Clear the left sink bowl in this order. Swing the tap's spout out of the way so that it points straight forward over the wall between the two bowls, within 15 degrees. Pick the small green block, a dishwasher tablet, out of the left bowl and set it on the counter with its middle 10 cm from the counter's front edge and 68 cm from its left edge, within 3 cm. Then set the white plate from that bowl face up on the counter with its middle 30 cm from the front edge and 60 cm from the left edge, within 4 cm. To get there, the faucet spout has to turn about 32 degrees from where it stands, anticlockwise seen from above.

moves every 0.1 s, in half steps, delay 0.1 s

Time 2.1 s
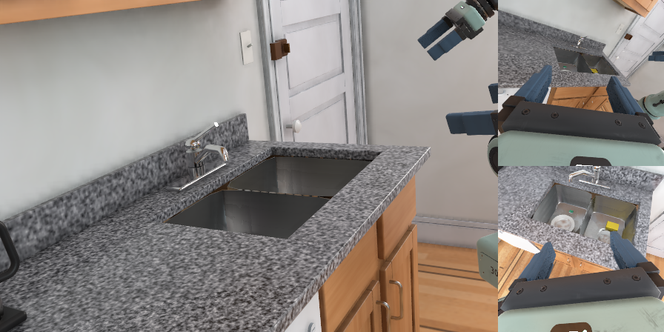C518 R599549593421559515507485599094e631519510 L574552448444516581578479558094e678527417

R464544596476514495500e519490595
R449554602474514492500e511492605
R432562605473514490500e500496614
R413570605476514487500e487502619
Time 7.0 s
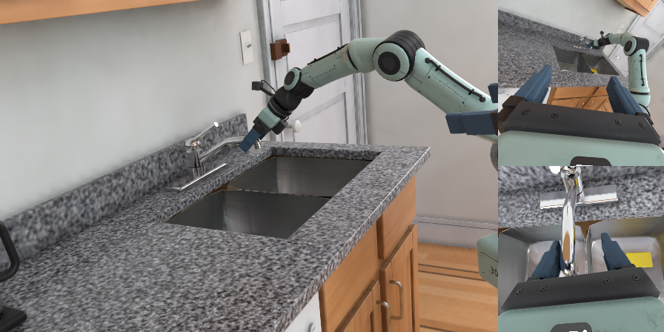C518 R487605630435571528540500592066e576546561 L574552448444516581578479558094e678527417

hold
R514482489
R531462477
R552434458
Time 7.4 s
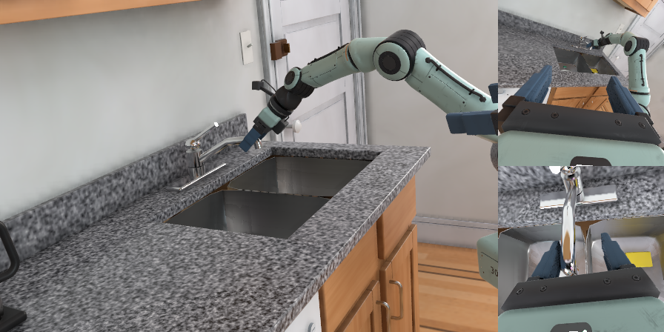C518 R487604630435571528540500592066e576545561 L574552448444516581578479558094e678527417

R562424440
R546442412499502498500
R517474392498504497500
R484508375497504495500
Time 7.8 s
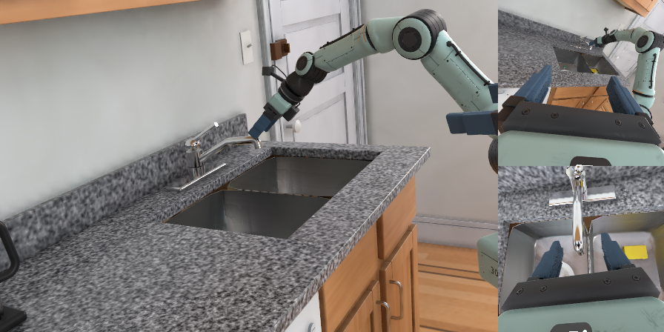C518 R495593621435570529540500592066e588534556 L574552448444516581578479558094e678527417

R461532372496504493500e480490428
R451556378496504493500e451508413
R448574389497504495500e431524404
R449594410500504496500e422540416
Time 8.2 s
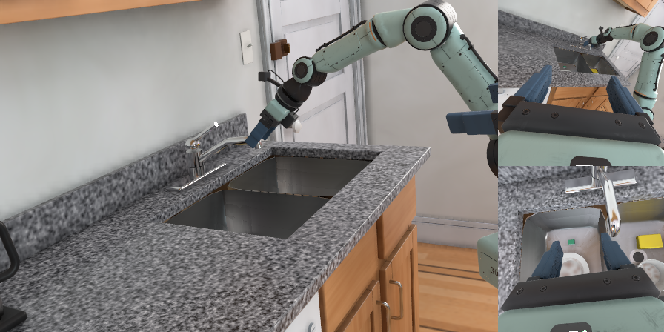C518 R493595604438573529542500591066e588530546 L574552448444516581578479558094e678527417

R450610435500504496500e422550439
R453626460500504496500
R458636481498504497500
R462640495
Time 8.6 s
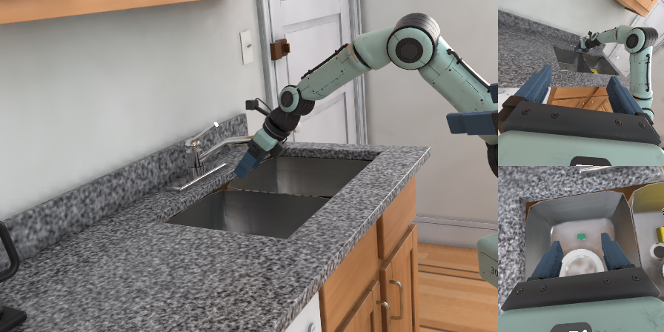C518 R483613589440575530544500590066e575537535 L574552448444516581578479558094e678527417

R465642504499502498500
R467642510499502498500
R466642513
R466636513499502498500
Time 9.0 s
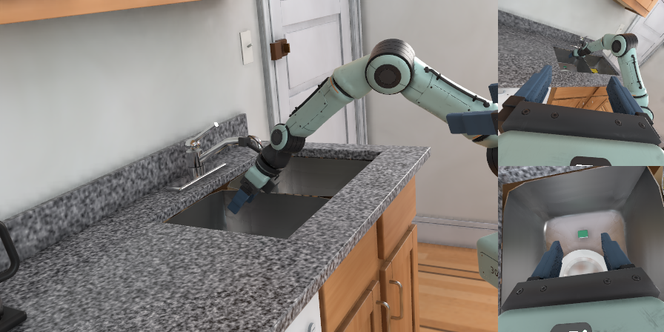C518 R477635589442576530546500589066e565549538 L574552448444516581578479558094e678527417

R469626511
R476600510
R482574506
R489540504498500501500
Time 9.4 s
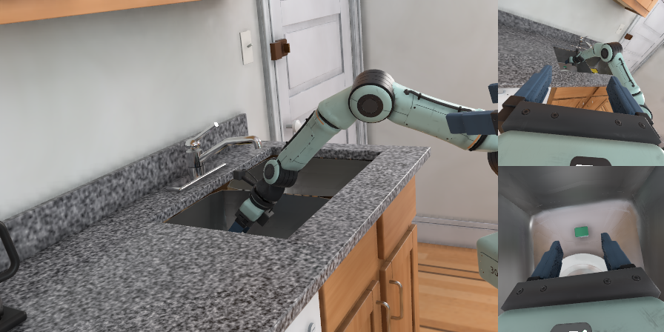C518 R472656591443577530547499588066e557564543 L574552448444516581578479558094e678527417

R494520501
hold
hold
hold
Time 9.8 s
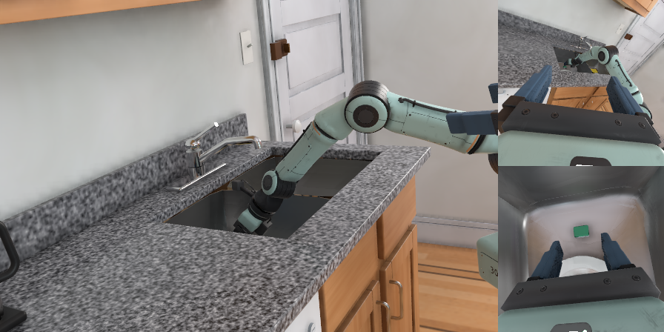C518 R471661591443577530547500588066e555569545 L574552448444516581578479558094e678527417

R490514506
R478530513
R464550521
R454562525
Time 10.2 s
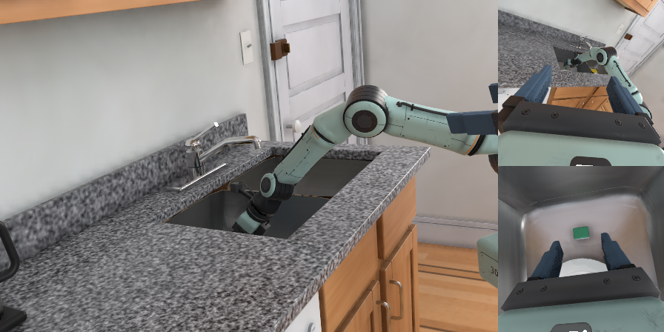C518 R469664592443577530547500588066e554571545 L574552448444516581578479558094e678527417

R454562525
R458556520
R467544515
R477532512
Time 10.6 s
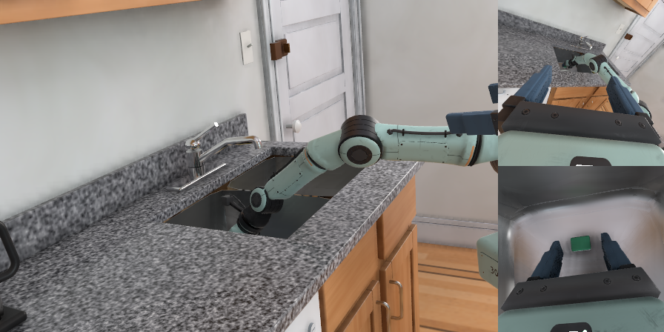C518 R462673596443577530547500588066e550587545 L574552448444516581578479558094e678527417

R485520506
hold
hold
hold
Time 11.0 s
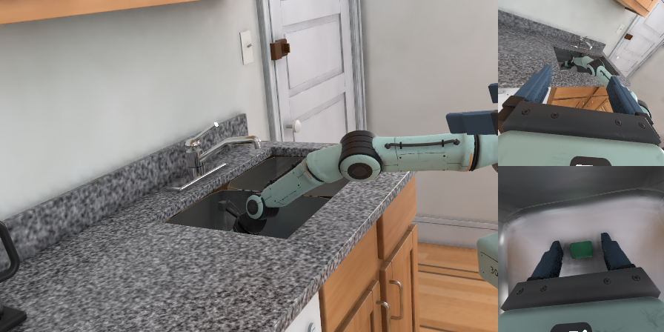C518 R460677597443577530547500588066e550595546 L574552448444516581578479558094e678527417

hold
R500500500500500500460
R500500500500500500460
R500500500500500500460
R500500500500500500464
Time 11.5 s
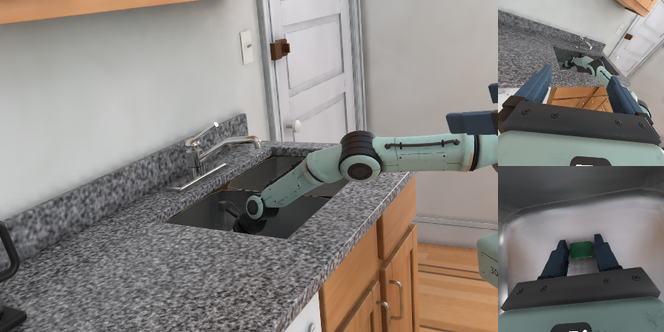C518 R460677597443577530547500588045e550596546 L574552448444516581578479558094e678527417

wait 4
R503474498
R509446495
R514408492
R521384488
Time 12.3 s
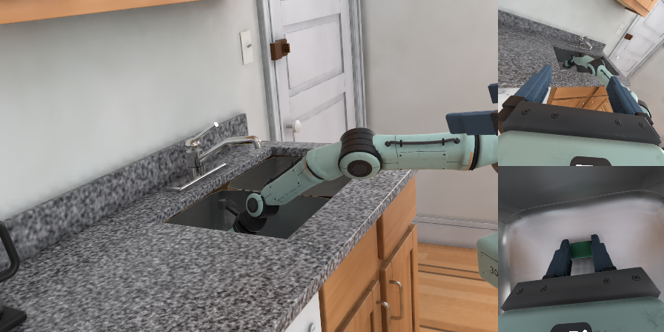C518 R460674597443577530547500588035e550592546 L574552448444516581578479558094e678527417

R524368486
R528362481500498500500
R535366470500492500500
R543372456500486500500
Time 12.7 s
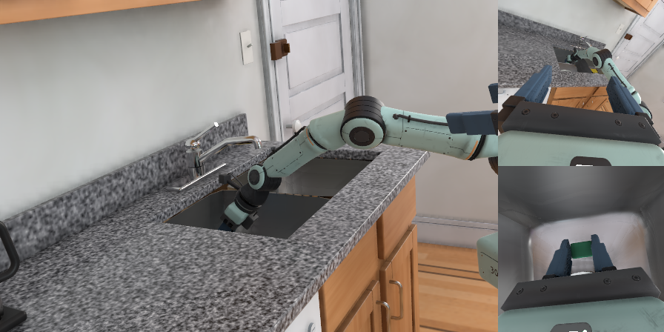C518 R463654595443576530546500589035e552574542 L574552448444516581578479558094e678527417

R554384438499478498500
R560394425499472498500
R566404415499466498500
R568410406499462498500
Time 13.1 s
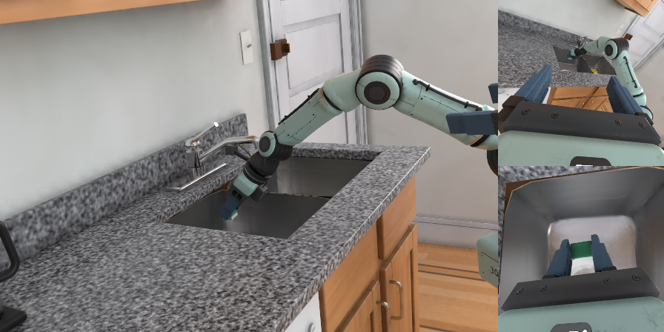C518 R471635587440576524538500593035e562553540 L574552448444516581578479558094e678527417

R567416397499460498500
R565424390500458500500
R561436380500456500500
R557448373500456500500
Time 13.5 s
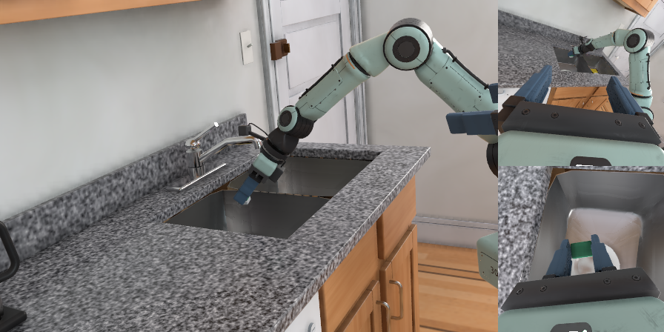C518 R481621571436576511518500598035e578536541 L574552448444516581578479558094e678527417

R549462364501454497500
R544474358501454497500
R537486355499454498500
R533496352500454500500
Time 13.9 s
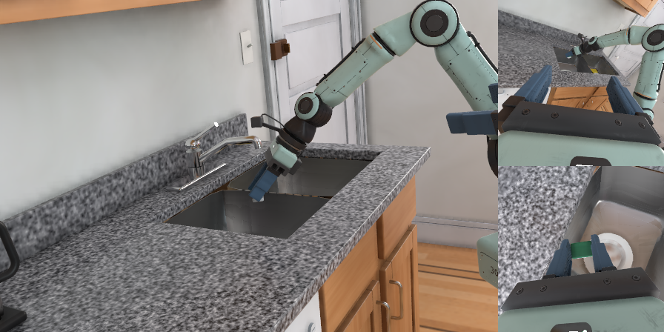C518 R490613550436576496493500600035e590528542 L574552448444516581578479558094e678527417

R531500352500454500500
R530502350500454500500
R530502350500454500500
R530508354500456500500
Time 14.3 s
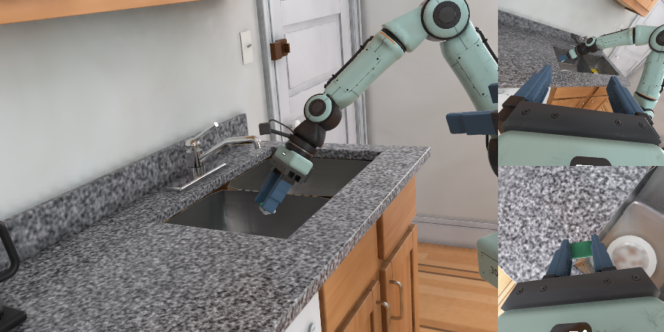C518 R495613527439577480469500595035e593526541 L574552448444516581578479558094e678527417

R526526375500462500500
R520550404499470498500
R513566443
R505568474
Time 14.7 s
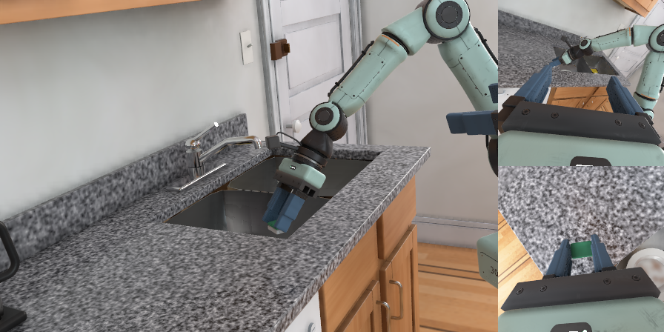C518 R499616506445577468449499586035e590527539 L574552448444516581578479558094e678527417

R504554491
R502538499
R502522499
hold
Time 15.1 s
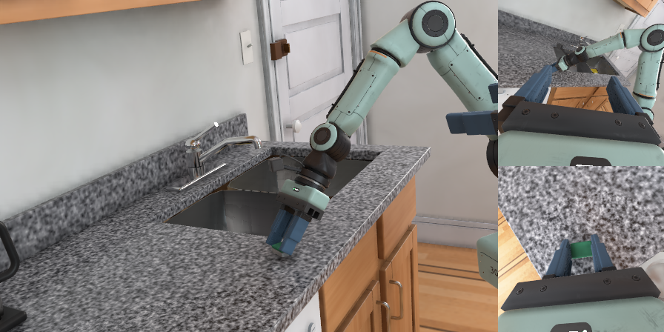C518 R500625503446577465446500584035e585531541 L574552448444516581578479558094e678527417

hold
hold
hold
R500500500500500500540
R498500501500500500540
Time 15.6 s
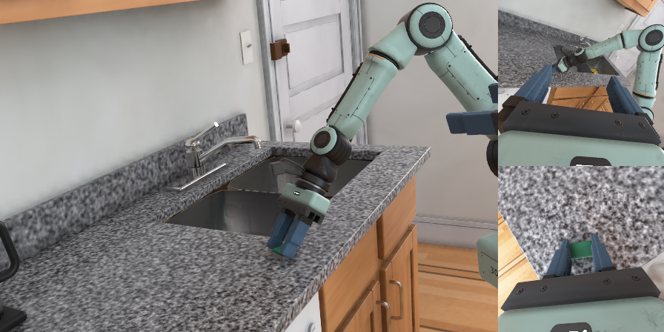C518 R500627502446577465446500584035e584532541 L574552448444516581578479558094e678527417

R498500501500500500540
R498500501500500500519
hold
hold
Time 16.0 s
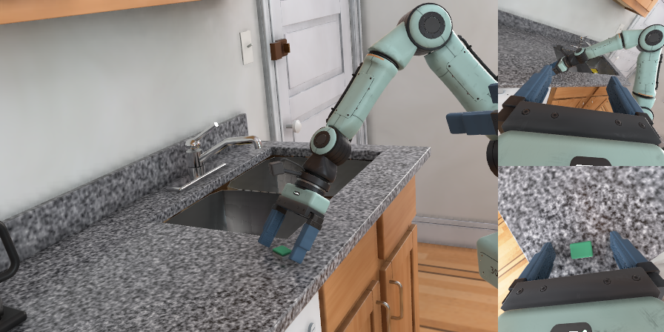C518 R500627503446577465446500584094e584532541 L574552448444516581578479558094e678527417

R503486501501494502500
R508460502505486504500
R512430509510476506500
R516408516516466507500
R517410532518460508500
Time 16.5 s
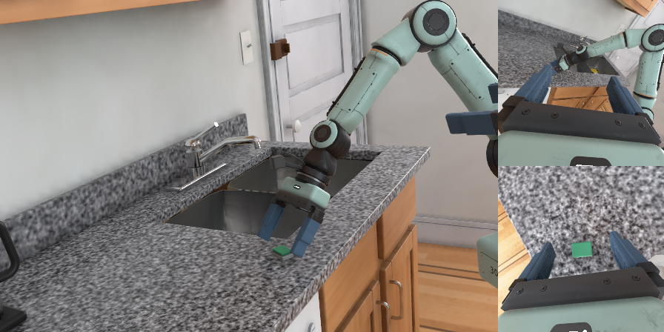C518 R500622503447577463441498581094e587530541 L574552448444516581578479558094e678527417

R512430548520456507500
R507460566520456507500
R499486577520454507500
R497504585518454508500
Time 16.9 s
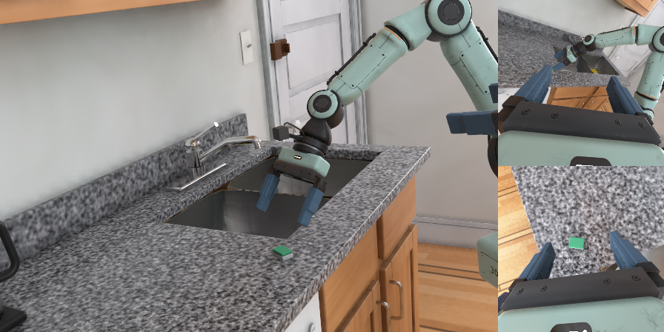C518 R503610509453579460424487564094e594526544 L574552448444516581578479558094e678527417

R495514589520454509500
R492520593520454509500
R492520596520454509500
R492522596520454509500
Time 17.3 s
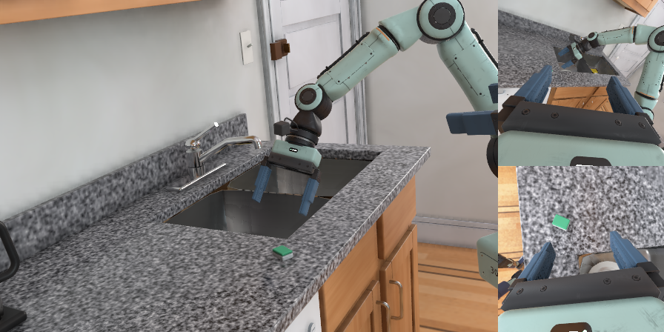C518 R502611523460581458412477541094e592528547 L574552448444516581578479558094e678527417

R493522595521454508500
R493522595521454508500
R492522596520454507500
R492522596520454507500
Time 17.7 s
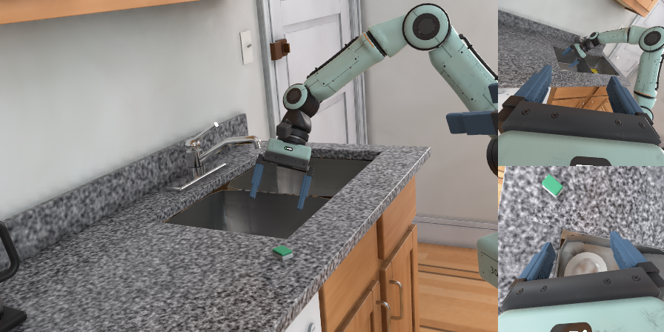C518 R501615538466584458406470515094e586532549 L574552448444516581578479558094e678527417

R492522596520454509500
R492522596520454509500
R493522597520454509500
R493522597521454508500
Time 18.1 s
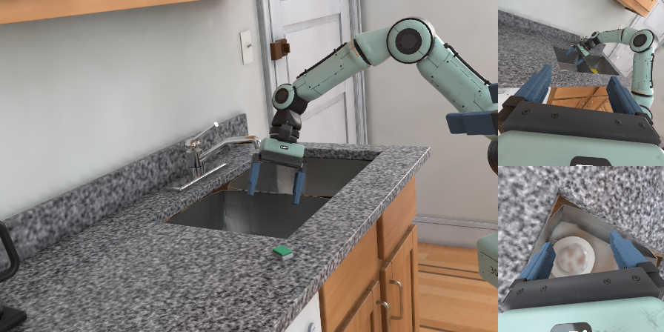C518 R500618552473587459406466491094e579538552 L574552448444516581578479558094e678527417

R493524597521454508500
R492528593520456509500
R494536592520456509500
R497548585520456509500
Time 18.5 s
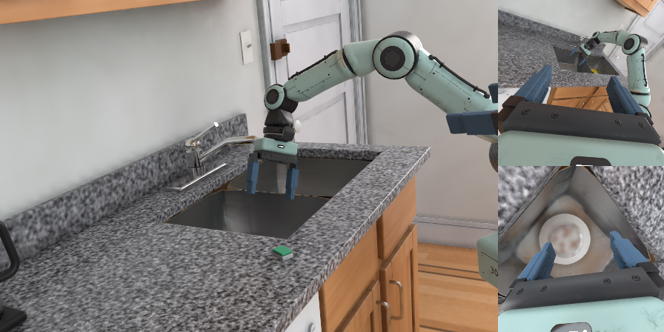C518 R498622569479591463415464460094e573546556 L574552448444516581578479558094e678527417

R500564579521454508500
R506586564520454507500
R509610550520456507500
R514626536518460508500
